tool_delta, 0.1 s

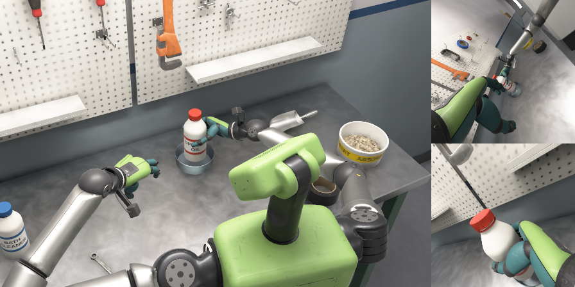R -20 1146 1298, -85 42 -32, -34 1 94, 67, tips 15 10 124, 21 98 126, 4 87 126, -13 90 122, -27 90 108. L -142 1016 952, 3 91 42, -65 34 -68, 70, tips 15 -4 124, 23 -89 126, 6 -89 125, -10 -40 66, -21 -39 59. Camera 2199, 4 67 74, 100 -5 0

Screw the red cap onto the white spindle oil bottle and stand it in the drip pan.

R496523498499500500485t503541489i500488502m500484497r500494500l500500500 L500500500500500500499t500500500i500500500m500500500r500500500l499500499
